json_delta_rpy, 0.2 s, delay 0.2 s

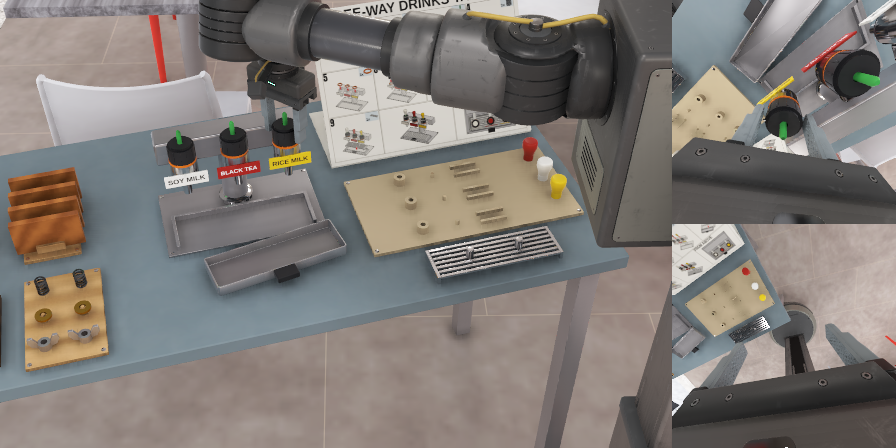R 457 -7 447, 0 0 -100, 0 -100 0, 110. L 443 582 191, 0 0 -100, 59 81 0, 54. Base. Camera -840 465 1131, 74 2 -67, 0 -100 -3

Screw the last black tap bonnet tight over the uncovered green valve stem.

{"left": {"position": {"x": -0.1, "y": 0.6, "z": -0.9}, "rotation": {"roll": 0.0, "pitch": 0.0, "yaw": 6.6}, "grip": 0.13}}
